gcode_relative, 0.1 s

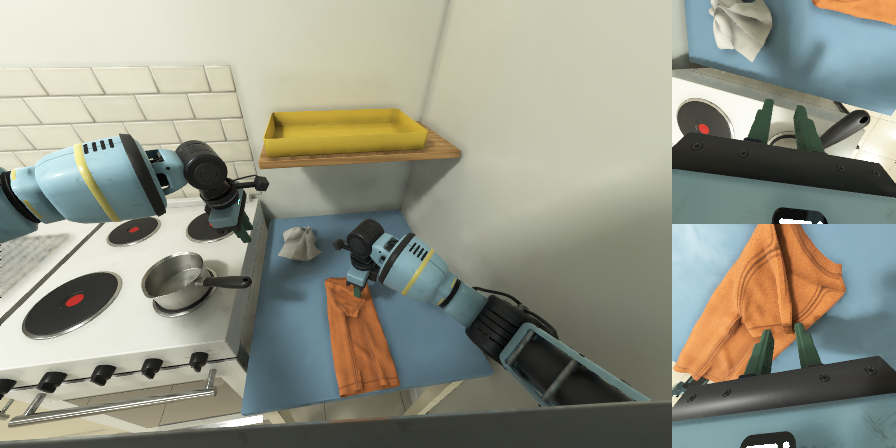R 485 -95 871, 0 0 -100, 87 -49 0, 29. L 533 202 1066, 20 -9 -97, -98 -8 -20, 28. Base. Head -3 40. Camera 101 -4 1449, 76 -4 -64, -5 -100 0

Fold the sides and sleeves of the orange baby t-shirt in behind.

T1 G91 G1 X-1.0 Y1.9 Z-3.4 A-0.3 B-0.5 C-0.7 S24.7
